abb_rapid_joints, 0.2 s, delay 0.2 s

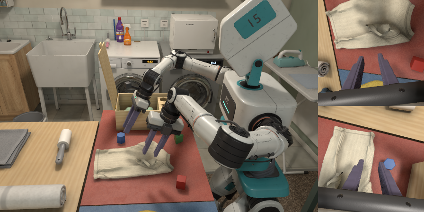R joints 102 24 -93 93 -99 73 -120, 571 -33 121, 42 18 -89, 21 -97 -9, 38. L joints 121 41 -105 119 -87 80 -5, 456 151 141, 35 1 -94, -92 -15 -35, 36. Torso joints 316. Base. Camera 446 893 773, -2 -87 -50, -100 0 3
T_ROB_R: MoveAbsJ [102.1,24.3,-93.2,93.0,-99.0,72.6,-119.8], vmax, fine, tool0;
T_ROB_R: g_MoveTo 38.4;
T_ROB_L: MoveAbsJ [120.8,41.4,-104.5,119.0,-87.2,79.8,-5.1], vmax, fine, tool0;
T_ROB_L: g_MoveTo 35.6;
Set_torso [316.1];
Set_base [0.0,0.0,0.0];

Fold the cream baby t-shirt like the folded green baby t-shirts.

T_ROB_R: MoveAbsJ [101.0,21.6,-93.8,88.0,-100.2,71.1,-122.7], vmax, fine, tool0;
T_ROB_L: MoveAbsJ [120.7,41.1,-103.1,121.5,-86.3,80.2,-13.7], vmax, fine, tool0;
